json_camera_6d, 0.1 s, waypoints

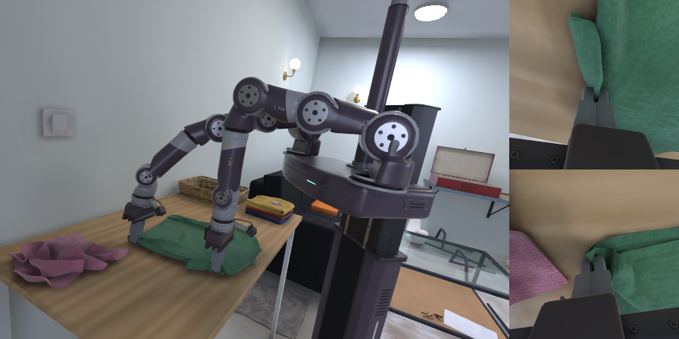R -401 229 823, -26 95 16, 29 -8 95, 3. L -113 287 732, -15 97 20, 30 -15 94, 4. Base. Camera 463, 14 -97 -19
{"right": {"position": [-0.401, 0.229, 0.823], "rotation": [-0.921, -0.293, 0.255, 0.289, -0.078, 0.954], "gripper": 0.003}, "left": {"position": [-0.113, 0.287, 0.732], "rotation": [-0.941, -0.200, 0.273, 0.304, -0.146, 0.941], "gripper": 0.004}, "base": [0.000, 0.000, 0.000]}

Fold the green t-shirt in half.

{"right": {"position": [-0.397, 0.211, 0.826], "rotation": [-0.921, -0.294, 0.254, 0.288, -0.078, 0.955], "gripper": 0.003}, "left": {"position": [-0.107, 0.265, 0.736], "rotation": [-0.941, -0.196, 0.276, 0.306, -0.145, 0.941], "gripper": 0.004}, "base": [0.000, 0.000, 0.000]}
